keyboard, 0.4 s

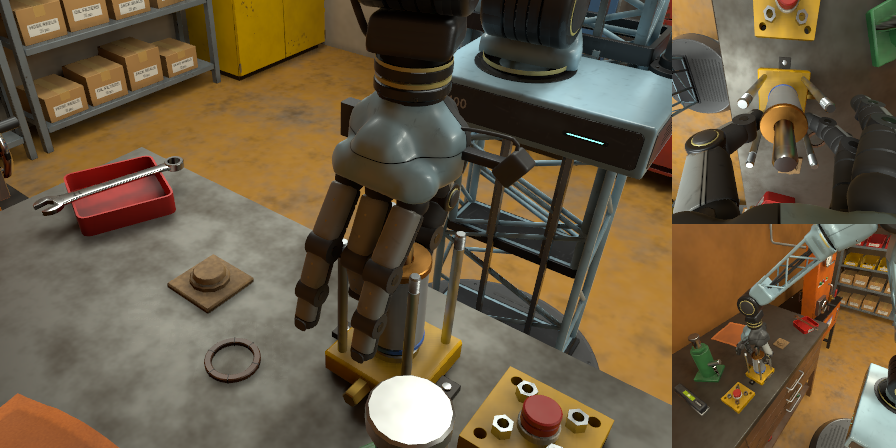R 58 370 446, 0 100 -2, -62 -2 -79, 48, tips 0 -37 175, 30 95 176, 0 34 178, -30 95 176. Base. Camera 1398, 0 58 81, 100 0 0

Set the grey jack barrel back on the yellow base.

> f6 x15
